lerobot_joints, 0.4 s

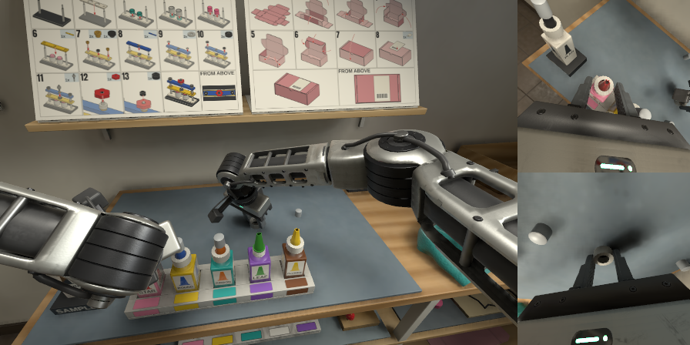R joints 91 6 -110 66 -100 77 -72, 560 -60 26, 24 -24 -94, 70 71 0, 33. L joints 109 32 -113 136 -119 99 134, 391 166 132, 58 34 -74, 51 -86 0, 41. Torso joints 416. Base. Camera 129 -12 452, 84 -11 -53, -13 -99 0
{"right_j1.pos": 90.9, "right_j2.pos": 5.8, "right_j3.pos": -110.3, "right_j4.pos": 65.6, "right_j5.pos": -100.3, "right_j6.pos": 77.4, "right_j7.pos": -72.2, "right_grip.pos": 30, "left_j1.pos": 108.5, "left_j2.pos": 32.0, "left_j3.pos": -113.3, "left_j4.pos": 136.1, "left_j5.pos": -119.2, "left_j6.pos": 99.1, "left_j7.pos": 134.2, "left_grip.pos": 37, "t1.pos": 416.2, "forward.pos": 0.0, "left.pos": 0.0, "turn_left.pos": 0.0}

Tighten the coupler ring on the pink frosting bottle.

{"right_j1.pos": 92.2, "right_j2.pos": 6.5, "right_j3.pos": -109.8, "right_j4.pos": 67.7, "right_j5.pos": -99.9, "right_j6.pos": 78.2, "right_j7.pos": -72.2, "right_grip.pos": 23, "left_j1.pos": 106.6, "left_j2.pos": 33.5, "left_j3.pos": -106.8, "left_j4.pos": 127.3, "left_j5.pos": -105.3, "left_j6.pos": 98.9, "left_j7.pos": 137.0, "left_grip.pos": 45, "t1.pos": 416.1, "forward.pos": -0.1, "left.pos": -0.1, "turn_left.pos": 0.0}
